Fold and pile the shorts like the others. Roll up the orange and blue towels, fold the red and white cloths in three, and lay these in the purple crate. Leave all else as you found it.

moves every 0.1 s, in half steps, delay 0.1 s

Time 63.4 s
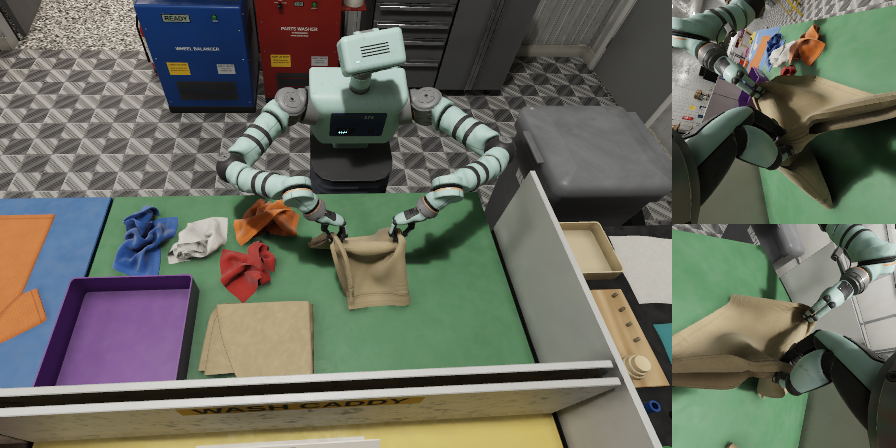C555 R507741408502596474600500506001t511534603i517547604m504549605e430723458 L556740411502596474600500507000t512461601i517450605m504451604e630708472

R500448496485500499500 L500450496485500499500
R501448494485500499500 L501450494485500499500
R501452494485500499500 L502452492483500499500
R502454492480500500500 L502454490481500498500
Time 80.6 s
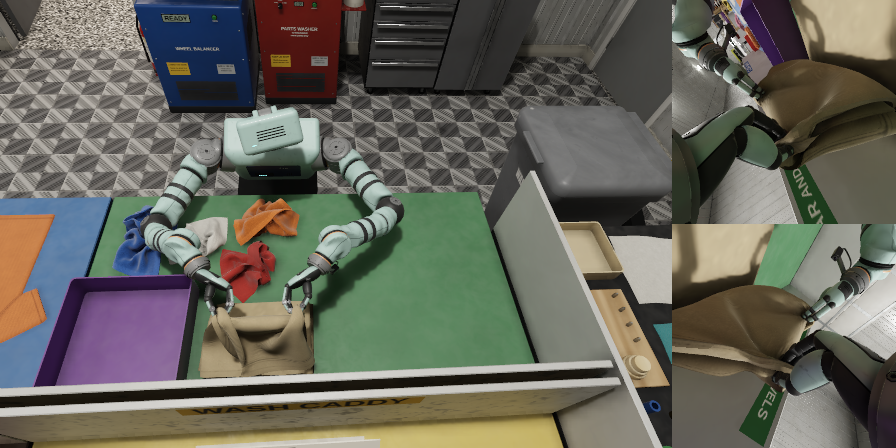C555 R437736346506524403600500507001t511534603i517547604m504549605e370764430 L486736350507524403600500507000t512461601i517450605m504452604e551750444

R500496504
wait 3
R501498503 L501498503
R499500502e505496503 L501500503e495496502
Re505490509 Le493490506
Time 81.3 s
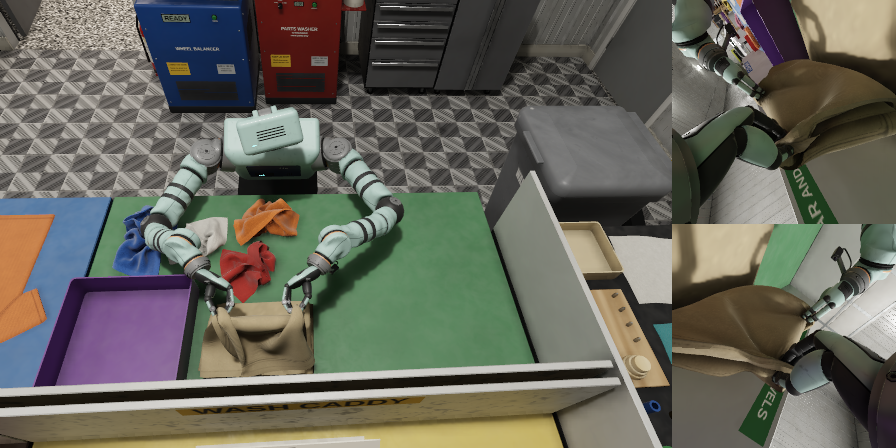C555 R437736346506524403600500507001t511534603i517547604m504549605e370764430 L486736350507524403600500507000t512461601i517450605m504452604e551750444

R500496504500500500500e507486512 Le492486507
Re508486515 L498502504e489486508
R499502502e508482517 Le489482510
Re509478519 Le488478512
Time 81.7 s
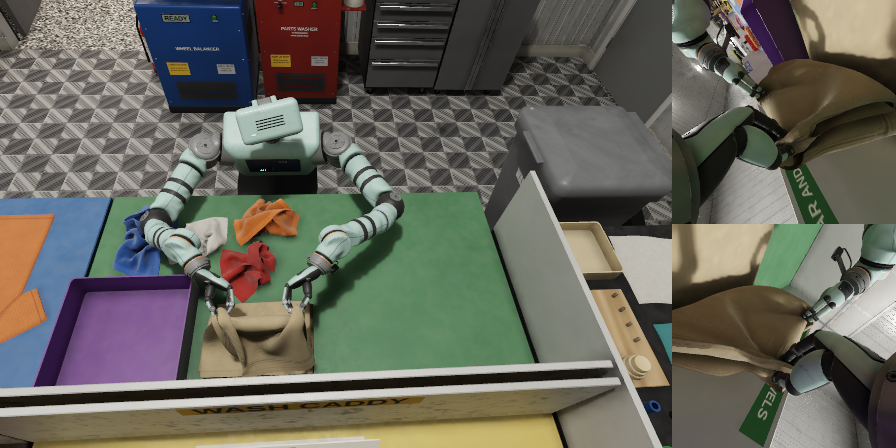C555 R437736346506524403600500507001t511534603i517547604m504549605e370761433 L486736350507524403600500507000t512461601i517450605m504452604e551747446

Re509476522 Le487476514
Re511472523 Le484474515
Re514470522 L500500504e484474515
Re514470522 Le482472514
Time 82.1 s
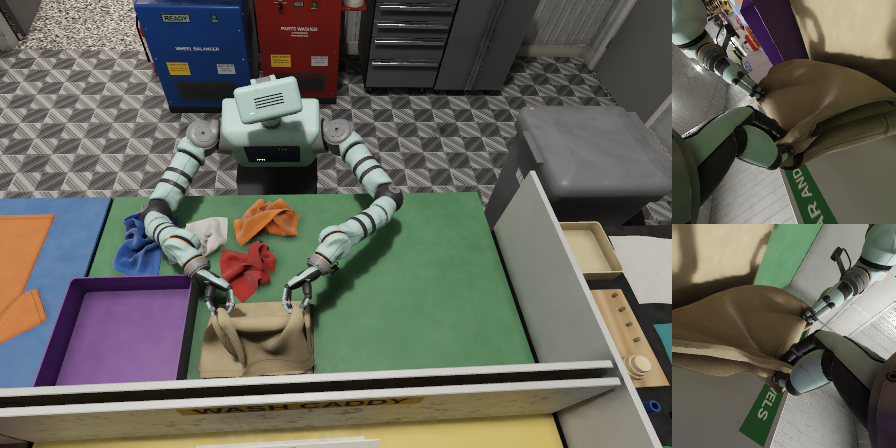C555 R437736346506524403600500507001t511534603i517547604m504549605e371755438 L486736349507524403600500507000t512461601i517450605m504452604e549740450

R501498503e515468520 L500500504e482470514
Re517468521 L500498504e481470513
R500496504e516470518 Le480472510
Re515472516 L499496506e482476509
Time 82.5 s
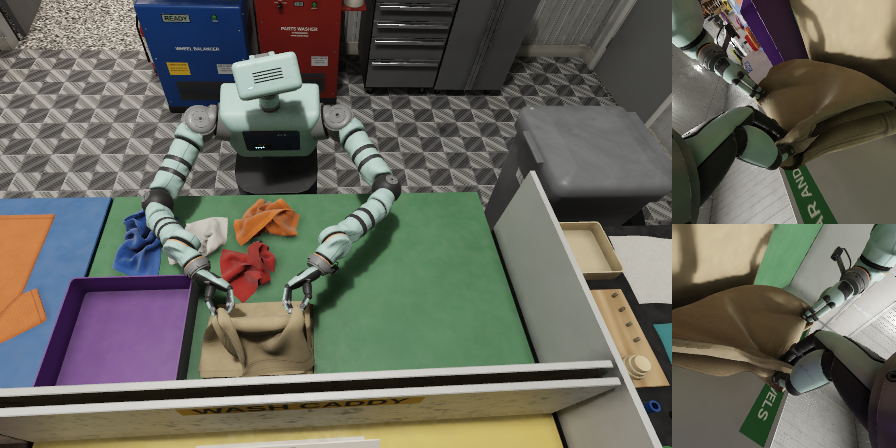C555 R437736346506524403600500507001t511534603i517547604m504549605e372748443 L486736349507524403600500507000t512461601i517450605m504452604e546734453

Re515476511 Le483480508
R500494504e514480509 L500496504e484482506
Re513484506 L497494505e486486502
Le489490499
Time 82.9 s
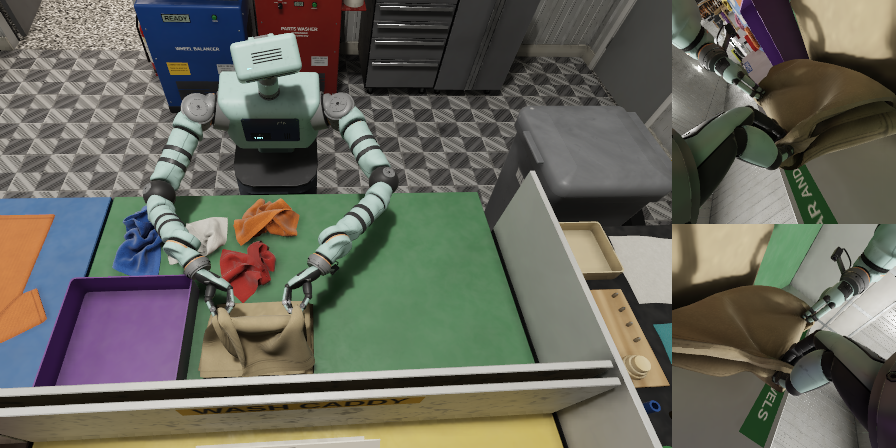C555 R437736346507524403600500507001t511534603i517547604m504549605e374743446 L486736349507524403600500507000t512461601i517450605m504452604e544729456

hold
hold
L500492504
hold
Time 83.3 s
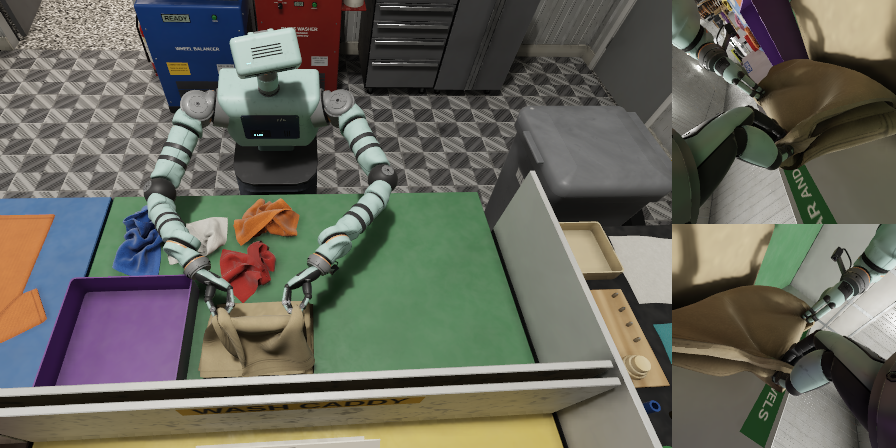C555 R437737346506524403600500507001t511534603i517547604m504549605e375742447 L486736349507524403600500507000t512461601i517450605m504452604e543728456

hold
hold
R500494504500500500500 L498496508500500500500
R499500511504500500500 L499500513504500500500
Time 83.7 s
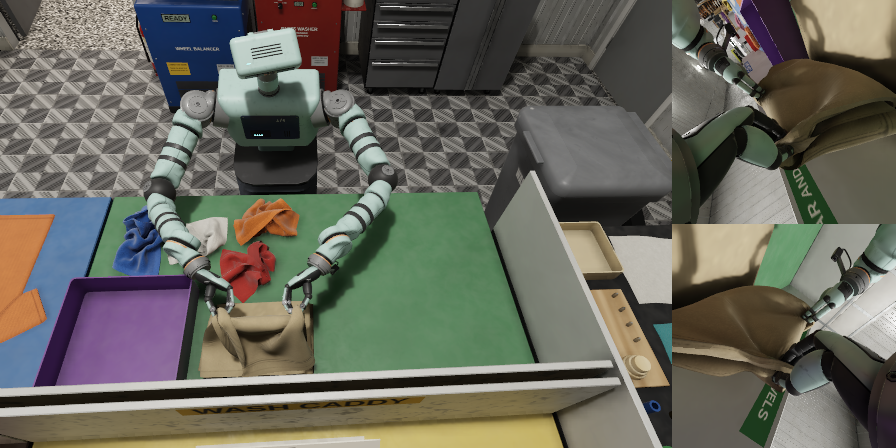C555 R437736346506524403600500507001t511534603i517547604m504549605e375742447 L486736349507524403600500507000t512461601i517450605m504452604e543727456

R499504517508500502500 L498504519508500502500
R499508522511500501500 L498508523511500501500
R498512523513500501500 L497512525511500501500
R497514525513500501500 L496514527513500500500
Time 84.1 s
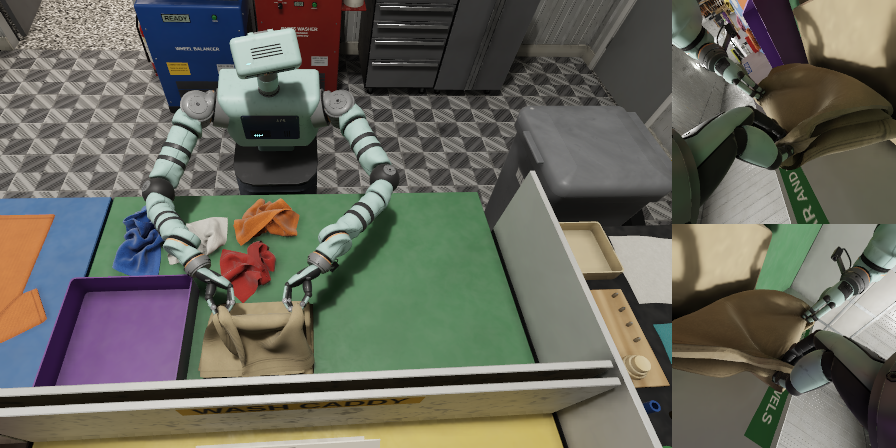C555 R437738349506530405600500507001t511534603i517547604m504549605e373742448 L486738352506530405600500507000t512461601i517450605m504452604e545727457

R496516527515500501500 L498516528515500501500
R498518528517500501500 L498520528517500501500
R499520526517500501500 L497522530517500501500
R499522526518500500500 L497522530517500501500
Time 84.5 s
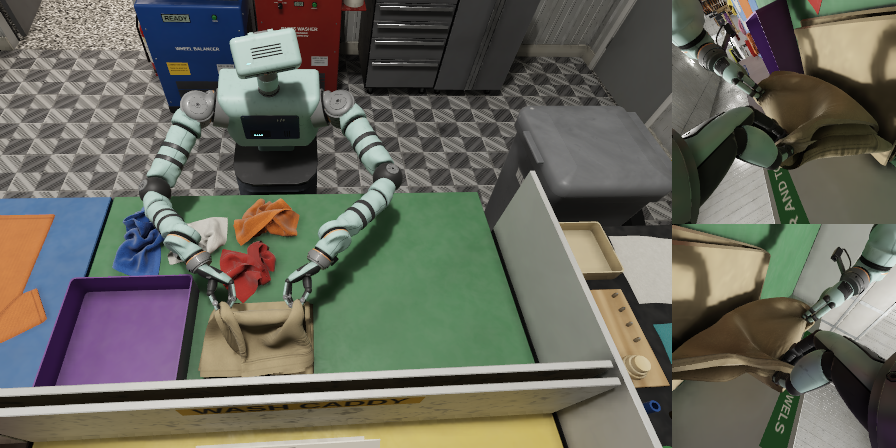C555 R436743354506540409600500507001t511534603i517547604m504549605e370743449 L486743357506540409600500507000t512461601i517450605m504452604e547727458

R499524526520500500500 L498524528520500500500
R497526525519500502500 L499526526520500500500
R499526526517500501500 L499526526517500501500
R499528526517500501500 L499528526517500501500
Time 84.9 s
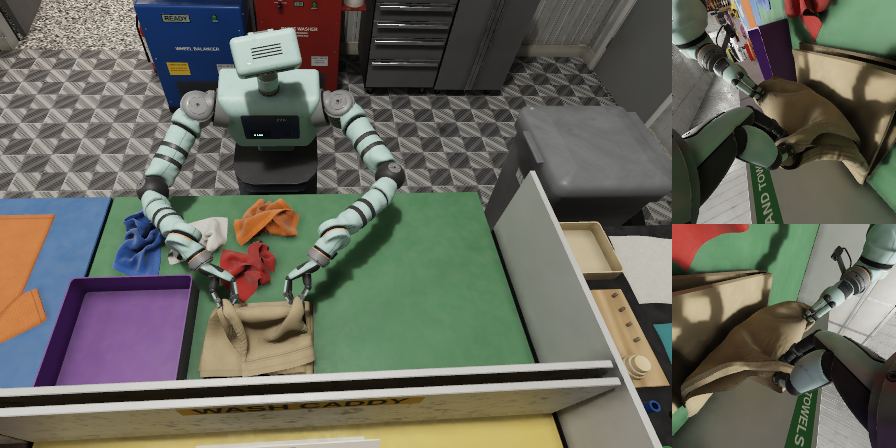C555 R436750359506553415600500507001t511534603i517547604m504549605e368744450 L485750363506552415600500507000t512461601i517450605m504452604e549727459

R498528523517500501500 L498528523517500501500
R499530522517500501500 L498530523517500501500
R500530520517500501500 L499530522517500501500
R500528520515500501500 L500530520517500501500
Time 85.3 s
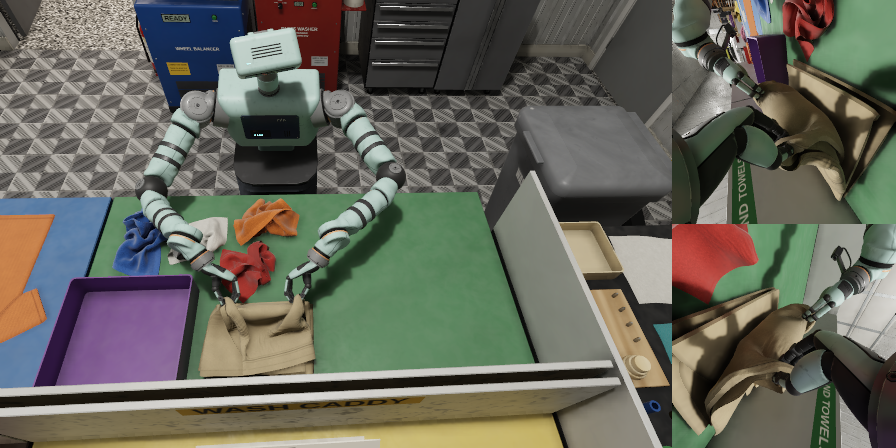C555 R435758364505563423600500506001t511534603i517547604m504549605e367745451 L485758367505563422600500507000t512461601i517450605m504452604e550729460

R499528517515500501500 L498528519517500501500
R499526515517500501500 L499526517515500501500
R500524513517500501500 L499524513515500501500
R499520511515500501500 L499522511515500501500
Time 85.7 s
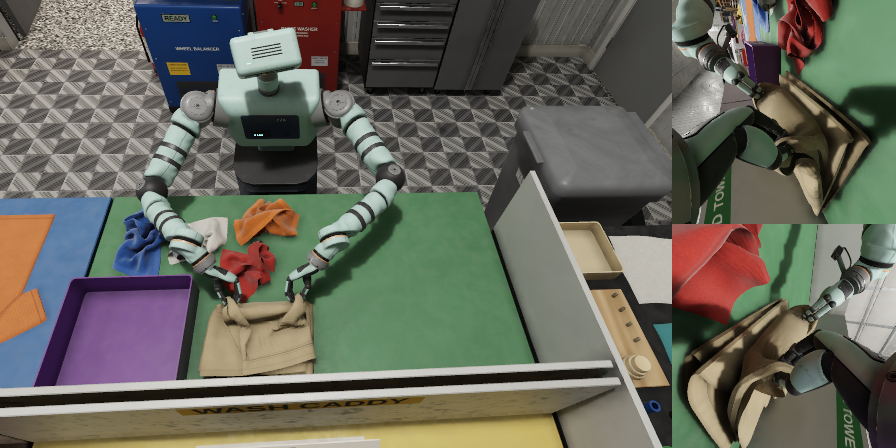C555 R435765368504572431600500506001t511534603i517547604m504549605e367746451 L485765371505572431600500507000t512461601i517450605m504452604e550730460

R499518511513500500500 L499518511515502501500
R500516509513500501500 L499516511513500500500
R499514506511500501500 L498514508511500501500
L500506504
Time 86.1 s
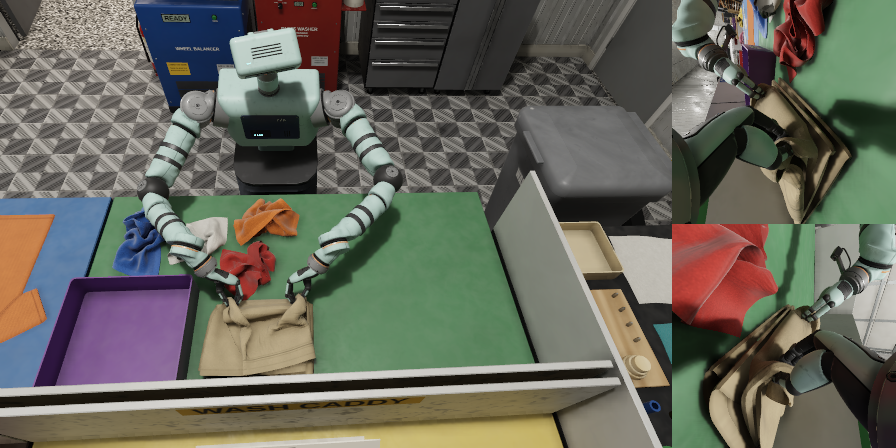C555 R435770370504579439600500507001t511534603i517547604m504549605e368746451 L484771373504579439600500507000t512461601i517450605m504452604e548731459

R498500504502500501500
hold
hold
R499496506494500499500 L501496507494500499500
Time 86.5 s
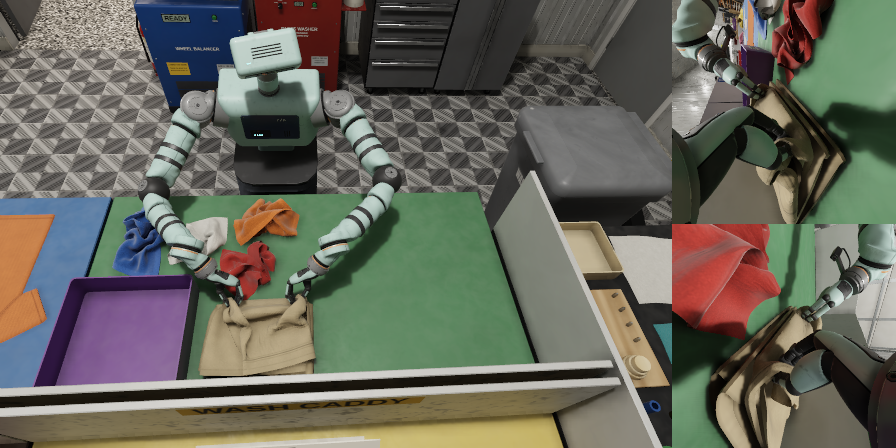C555 R435772370504581441600500507001t511534603i517547604m504549605e368746450 L484772374504581441600500506000t512461601i517450605m504452604e547732459

R498496510487500499500 L501496512489500499500
R496494514485500499500 L502496514485500499500
R497494516483500499500 L502494514483500499500
R498494514483500499500 L502494514483500499500
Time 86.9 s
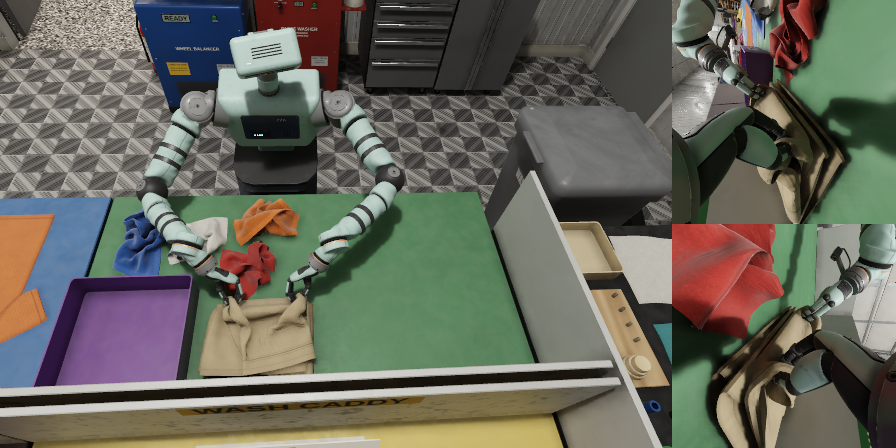C555 R435771371504576436600500507001t511534603i517547604m504549605e365748453 L485772375504576436600500506000t512461601i517450605m504452604e550732461

R497496512485500499500t506530483 L502496514487500500500t505475485
R497496507t504518491i500490495m500496497 L504496511491500500500t504487493i500513494m500502498e506498505
R494496504t502494501i501508501m499510501 L505496504t502511502i500494500m500489501e502494501
R492496503t502475502i501521501m499515500 L505496503t501529504i500481501m500484502e498498499
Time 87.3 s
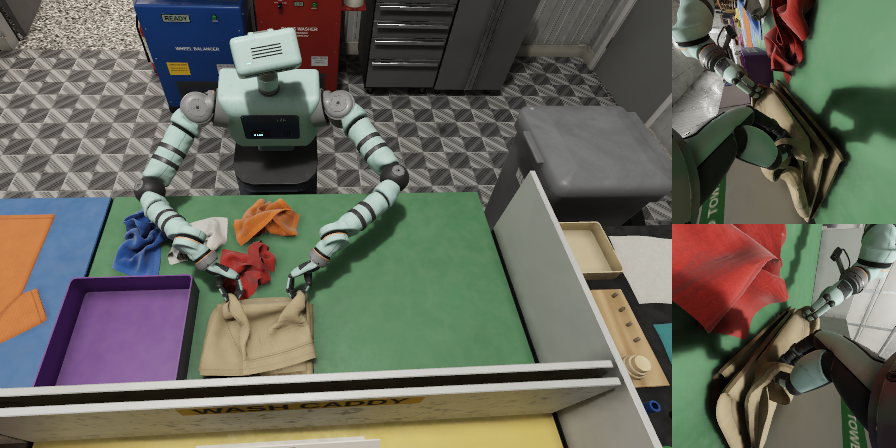C555 R434771373505569428600500507002t511535603i517548604m504550605e362751456 L485771377504569428600500506000t512461601i517450605m504451604e554733463

R494498504t501472502i500523501m500518501 L505496504t501532503i500478501m500481501e500502500
R495496502m500514500 L505494504i500484500m500486500e500502500
R495496502t500491500i500506500m500507500 L506496505t500509500i500495500m500493500
R495494502 L505496504t500502500
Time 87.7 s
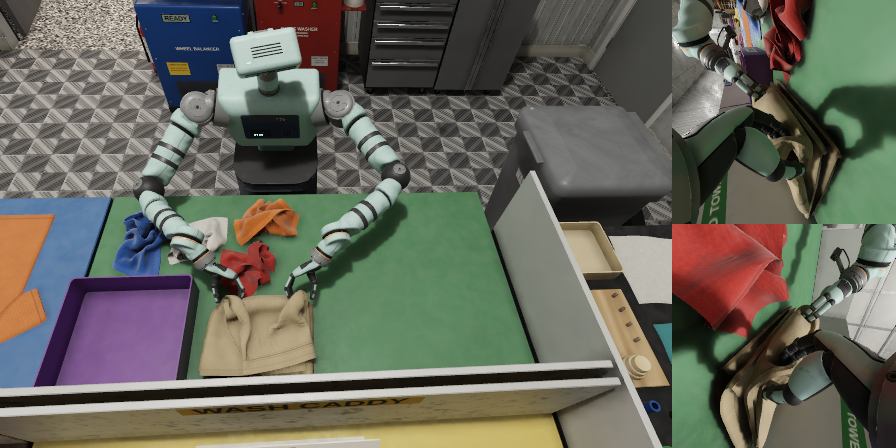C555 R433771373505570428600500507046t513510605i518570605m504568605e361751456 L486771377504569428600500506047t513490605i518430606m504431605e555733464

R494496504 L505496504i500501500
R494496504 L505496504
R495496502 L505496504
R495496502t500501500 L505496504
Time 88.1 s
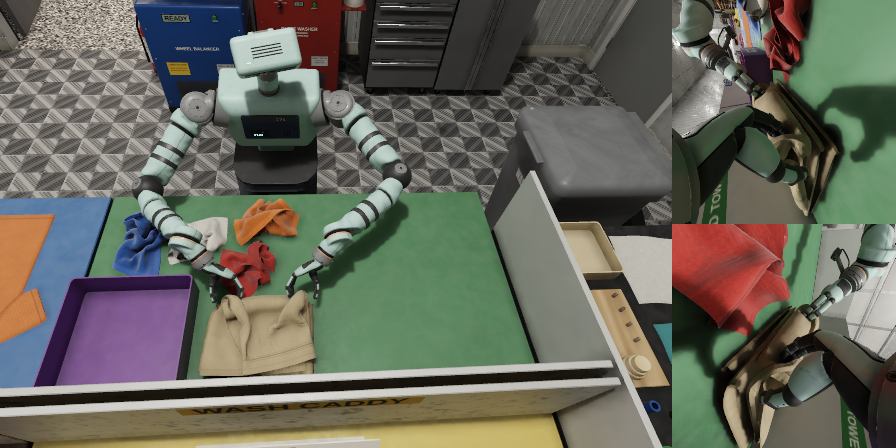C555 R431771373505570428600500507051t513507605i518571605m503570605e360751456 L488771377504569428600500506050t513492605i518430606m504429605e556732464

R494496504 L505496503
L505496503
R496496503 L506498505
R495496502 L506498505
